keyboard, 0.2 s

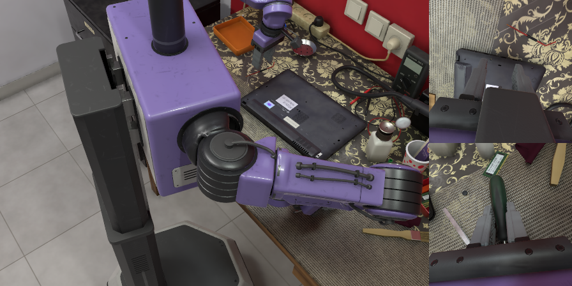R 300 1067 667, 73 64 24, 30 0 -95, 21. L 142 979 1122, -13 99 8, 73 4 68, 42. Base. Camera 1096, 0 78 63, 100 1 0

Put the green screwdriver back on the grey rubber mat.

R> f4 x21 L> f25 w1
